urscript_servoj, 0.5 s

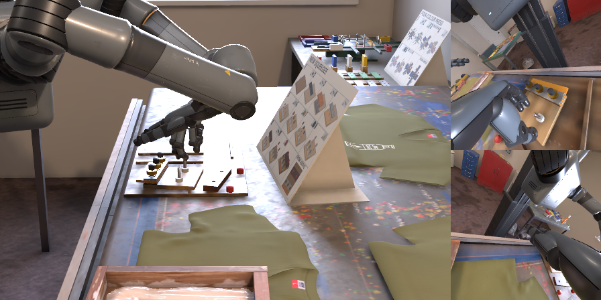R joints 60 117 -84 112 -40 84 55, 322 -350 191, -2 4 -100, -51 86 5, 28, tips 58 103 74, 33 143 96, 6 153 101, -22 145 97. L joints 88 45 -109 80 -36 68 61, 470 45 75, 2 -1 -100, 82 57 1, 43, tips 17 -17 123, 26 -77 124, 6 -76 125, -13 -40 66. Torso joints 693. Base. Camera -84 -1615 657, 35 88 -32, 93 -37 0
servoj([1.0399, 2.0428, -1.4586, 1.9616, -0.6973, 1.4600, 0.9535]) # right
rq_move(180) # right
set_thumb([0.058, 0.103, 0.074]) # right
set_index([0.033, 0.143, 0.096]) # right
set_middle([0.006, 0.153, 0.101]) # right
set_ring([-0.022, 0.145, 0.097]) # right
servoj([1.5311, 0.7851, -1.9041, 1.3877, -0.6342, 1.1897, 1.0687]) # left
rq_move(141) # left
set_thumb([0.017, -0.017, 0.123]) # left
set_index([0.026, -0.077, 0.124]) # left
set_middle([0.006, -0.076, 0.125]) # left
set_ring([-0.013, -0.040, 0.066]) # left
set_torso([0.693])
set_base([0.000, 0.000, 0.0000])

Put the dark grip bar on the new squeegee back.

servoj([1.0386, 2.0418, -1.4602, 1.9609, -0.6972, 1.4582, 0.9513]) # right
rq_move(179) # right
set_thumb([0.059, 0.103, 0.074]) # right
set_middle([0.006, 0.154, 0.101]) # right
servoj([1.6394, 0.4322, -1.9337, 1.0704, -0.8950, 1.6679, 0.3386]) # left
rq_move(142) # left
set_middle([0.006, -0.077, 0.124]) # left
set_base([0.000, 0.000, 0.0001])
